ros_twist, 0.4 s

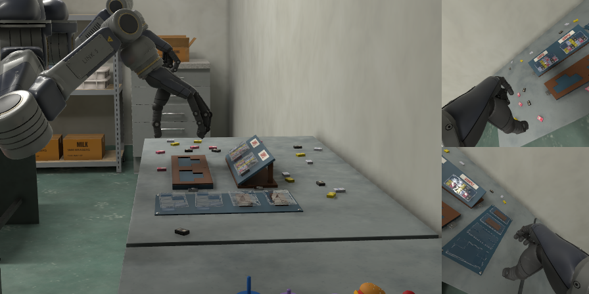R 405 -271 182, 0 0 -100, 100 2 0, 73, tips 15 4 125, 21 91 126, 4 93 125, -12 90 122, -27 92 108. L 364 363 246, 0 0 -100, -100 0 0, 42, tips 15 -4 124, 16 -78 110, 6 -44 75, -10 -40 67, -21 -39 60. Base. Camera 373 -1601 407, 9 98 -19, 100 -9 0

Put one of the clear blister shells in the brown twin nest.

right_twist: {linear: {x: -0.022, y: 0.127, z: -0.205}, angular: {x: -0.01, y: -0.02, z: 0.04}}
right_gripper: {position: 0.065}
right_thumb: {thumb_x: -0.002, thumb_y: 0.001, thumb_z: 0.001}
right_index: {index_x: 0.000, index_y: -0.002, index_z: 0.000}
right_middle: {middle_x: 0.000, middle_y: -0.002, middle_z: 0.000}
right_ring: {ring_x: 0.000, ring_y: 0.000, ring_z: 0.000}
right_little: {little_x: 0.000, little_y: -0.002, little_z: 0.000}
left_twist: {linear: {x: 0.000, y: 0.001, z: 0.000}, angular: {x: 0.00, y: 0.00, z: 0.00}}
left_gripper: {position: 0.024}
left_thumb: {thumb_x: 0.002, thumb_y: -0.037, thumb_z: -0.043}
left_index: {index_x: 0.001, index_y: 0.017, index_z: 0.000}
left_middle: {middle_x: 0.000, middle_y: 0.000, middle_z: 0.000}
left_ring: {ring_x: 0.000, ring_y: 0.000, ring_z: 0.000}
left_little: {little_x: 0.000, little_y: 0.000, little_z: 0.000}
cmd_vel: {linear: {x: 0.000, y: 0.000}, angular: {z: 0.000}}
